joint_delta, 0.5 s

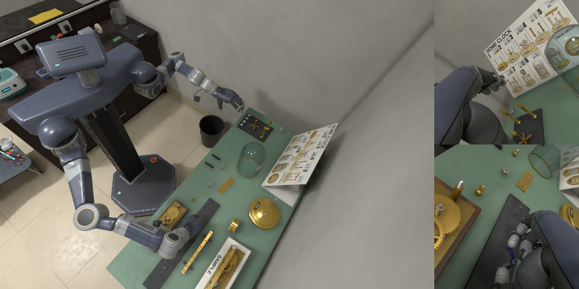R joints 22 76 -80 38 111 -77 -81, 613 -127 50, 0 0 -100, 0 100 0, 19, tips 17 23 107, 17 69 108, 6 44 69, -10 40 61, -21 40 56. L joints 100 79 -71 125 51 -66 37, 439 419 257, 35 20 -91, -89 -21 -39, 96, tips 15 12 123, 21 -106 124, 4 -106 125, -13 -107 122, -28 -104 102. Torso joints 536. Base. Camera 780 -259 1108, -27 46 -85, 80 59 7

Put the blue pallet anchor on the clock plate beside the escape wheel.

R508527484518525492519485t500502499i500495499m500500501r500500500l500499500 L499502503499503499500500 T499 B500500500
